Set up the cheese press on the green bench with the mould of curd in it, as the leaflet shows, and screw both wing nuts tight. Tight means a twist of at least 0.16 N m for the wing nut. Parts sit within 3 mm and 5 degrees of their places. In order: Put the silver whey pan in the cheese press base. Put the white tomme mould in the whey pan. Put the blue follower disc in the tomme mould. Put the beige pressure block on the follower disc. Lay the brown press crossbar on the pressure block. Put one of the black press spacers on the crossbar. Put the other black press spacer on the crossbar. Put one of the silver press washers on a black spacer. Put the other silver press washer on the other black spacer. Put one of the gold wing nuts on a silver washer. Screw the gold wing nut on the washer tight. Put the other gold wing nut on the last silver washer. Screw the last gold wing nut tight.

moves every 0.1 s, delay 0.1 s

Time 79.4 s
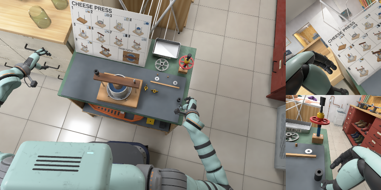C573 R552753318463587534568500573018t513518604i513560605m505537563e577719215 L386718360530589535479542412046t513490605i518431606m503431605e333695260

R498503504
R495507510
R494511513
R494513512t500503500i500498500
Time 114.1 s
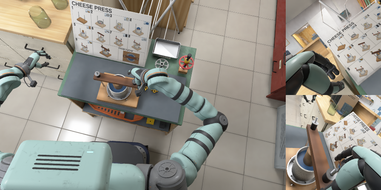C573 R490716333481597488448501585059t513491603i513588604m505536562e571697282 L386718361530589535477542412015t513475604i518447605m504447605e333695260

hold
hold
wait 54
R500488499e498496504
R500478499t499509502i500492502e498488508
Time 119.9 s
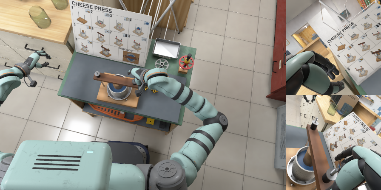C573 R490714333481597488448501585061t513489603i513588604m505536562e570696282 L386718361530589535477542412015t513475604i518447605m504447605e333695260

R500475499500502499500t499514502i500487502e499483509
R501477499500504498500t500517501i500484501e499483508
R505489500500505498500t500513500i500489500
R510503502500507499500t500511500i500490500
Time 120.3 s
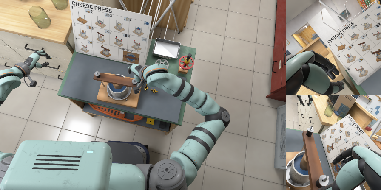C573 R491706333483598489453502588036t513506605i513572605m505536562e571689285 L386718361530589535477542412015t513475604i518447605m504447605e333695260

R521516505501511497500t500512500i500489500
R531524506501514496500t500506500i500490500
R536530504501516495500i500495500
R536533501502518494500t500502500i500497500 L501498499
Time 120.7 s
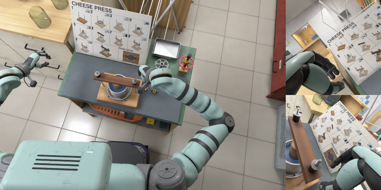C573 R505718336487599493475503597021t513515605i513561606m505536562e576692278 L386718361530589535477542412015t513475604i518447605m504447605e333695260

R532537496502518494500t500503500
R526541492501518494500t500499500i500498500e506521480
R520544493501518494500t500504499i500495499m500500499
R514545495502518495500t500503500i500499500m500501500
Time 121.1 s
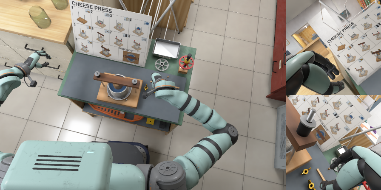C573 R515735334493600497499503600019t513516604i513559605m505536562e579700269 L386718361530589535477542412015t513475604i518447605m504447605e333695260

R509544497502516495500i500501500m500500501
R506540499501514495500m500500501
R502529501501510496500
R499518502501506498500
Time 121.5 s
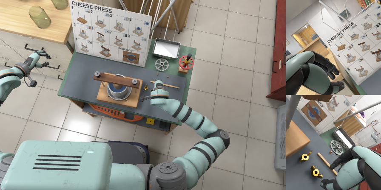C573 R518753334500600499521501598016t513519605i513560605m505537563e574711266 L386718361530589535477542412015t513475604i518447605m504447605e333695260

R499509501
hold
R500499499
hold
hold
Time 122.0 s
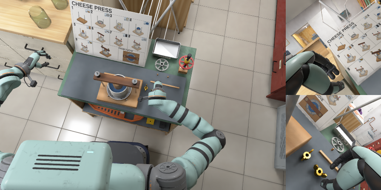C573 R517754334500600500522500598016t513519605i513560605m505537563e573712266 L386718361530589535477542412015t513475604i518447605m504447605e333695260

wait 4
R498504503
R496510505
R496513505501500500500
R497515504t500503500i500497500
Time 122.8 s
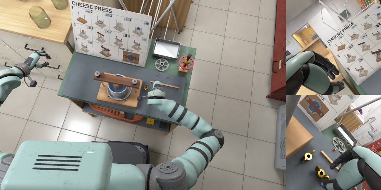C573 R516759336500600500522500598016t513519605i513560605m505537563e570714267 L386718361530589535477542412015t513475604i518447605m504447605e333695260

R499513502t500505500i500495500
R500509500t500505500i500495500
R500504499t500505500i500494500
Rt500504500i500494500
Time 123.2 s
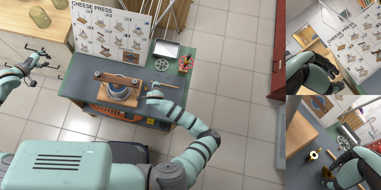C573 R516763337500600500522500598009t513524605i513555606m505537563e569716267 L386718361530589535477542412015t513475604i518447605m504447605e333695260

Rt499504500i500494500
Rt500502499i500496499
Rt500506498i501493497m500500498
Rt501511497i502490496m500500497
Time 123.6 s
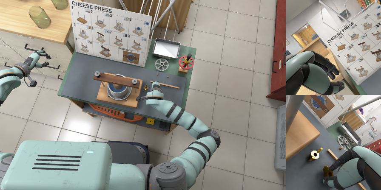C573 R515763337500600500522500598007t513525605i513552606m505537563e569716267 L386718361530589535477542412015t513475604i518447605m504447605e333695260

Rt501510497i501492497
Rt501506498i501496499m500500497
R500497499t500504499i500497499
R500490499m500500497
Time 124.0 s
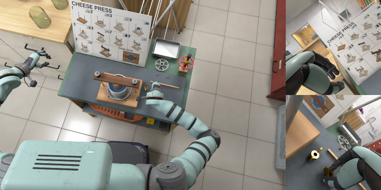C573 R516763337500600500522500598006t513526604i513551605m505537559e569716267 L386718361530589535477542412015t513475604i518447605m504447605e333695260

R500481500500498500500i500497499
R497469502500492500500t501504499
R493458503500486500500e509476514
R490451504500483500500e509471517
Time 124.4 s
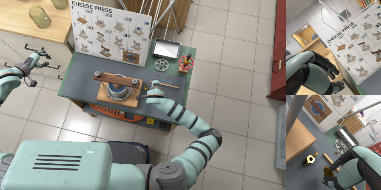C573 R514753338500600501514499599006t513526604i513552605m506537557e572710270 L386718361530589535477542412015t513475604i518447605m504447605e333695260

R488448504500482500500
R487448505499482500500t500505499i501495499
R485448504499482500500i501494499
R483448504500481500500t500506498i501494498m500500499
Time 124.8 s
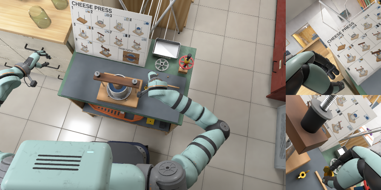C573 R509731340501600500487500599006t513526604i513552605m506537557e574697278 L386718361530589535477542412015t513475604i518447605m504447605e333695260

R480450503500481501500t501507498i501493498m500500498
R475452502499482501500
R471455501499482500500
R464461500500481500500t500506499
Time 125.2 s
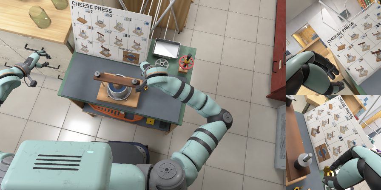C573 R499710342500600500460500591005t513526604i513551605m506537555e570686288 L386718361530589535477542412015t513475604i518447605m504447605e333695260

R458468499500481501500t500504499i500496499
R454477498500482501500m500500501
R451486498500482500500e461499523
R449494499500482501500m500500502e458506520
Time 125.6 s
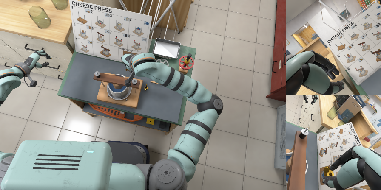C573 R479698342501600500435501576006t513526604i513552605m506537555e555681299 L386719361530589535477542412015t513475604i518447605m504447605e333695260

R449501499501482501500e457508517
R451507499501483501500t501506499i501495499
R455510499500484501500i501494498m500500499
R465511498501486501500t500507498i501493498
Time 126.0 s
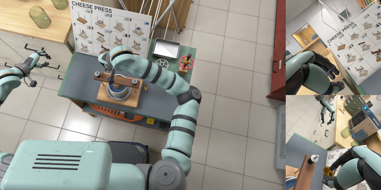C573 R457700343501600499417501556005t513526604i513552606m506537557e537684305 L386719361530589535477542412015t513475604i518447605m504447605e333695260

R476510498501490501500i501492498
R487509498500495501500i501493498m500501499
R496508499m500501499
R500504499t501505499i501495499
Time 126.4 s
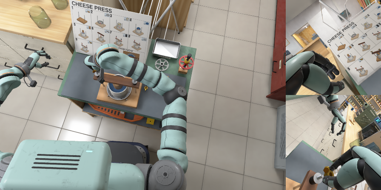C573 R447705343500600499411500545005t513526604i513551605m506537555e531687306 L386718361530589535477542412015t513475604i518447605m504447605e333695260

R501500499501500500500t501504499i501496499m500500501
hold
hold
R501498497501500501500m500499501
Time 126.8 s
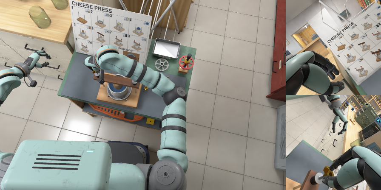C573 R447706343500600500411500545006t513526604i514552606m506537556e531687306 L386718361530589535477542412015t513475604i518447605m504447605e333695260

R501499496
R502500497501500501500
R502501498
R501502498
